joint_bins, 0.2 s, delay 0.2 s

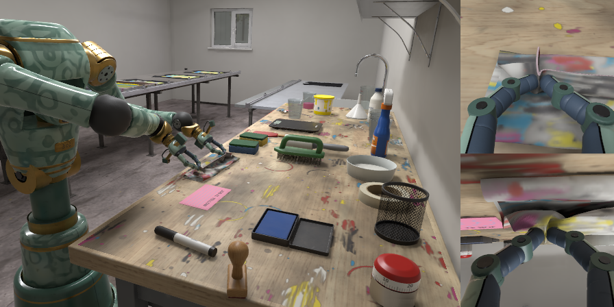R joints 75 -22 -111 83 26 -94 24, 340 196 29, 79 2 -62, -3 100 0, 1, tips 0 -1 96, 0 11 96. L joints -30 43 22 118 46 -30 92, 356 351 27, 88 -6 -48, -7 -100 1, 0, tips 0 7 96, 0 -4 96. Torso joints 429. Camera 738 -585 355, -34 89 -31, 93 37 3

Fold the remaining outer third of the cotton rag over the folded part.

129 130 138 128 139 127 122 120 128 121 127 128 134 128 131 137 131 134 129 102 138 120 128 136 128 128 119 129 128
